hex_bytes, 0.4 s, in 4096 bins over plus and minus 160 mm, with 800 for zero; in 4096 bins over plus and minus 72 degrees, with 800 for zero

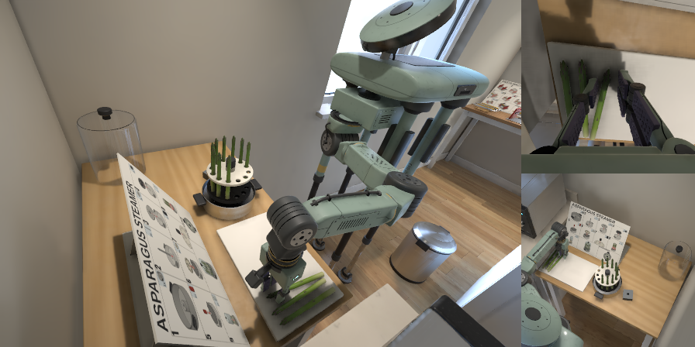R 103 545 288, 5 100 4, -61 0 79, 29. Base. Camera 1423, 7 59 81, 99 -12 0

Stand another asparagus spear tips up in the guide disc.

8067FC83680180080EEE6800800800
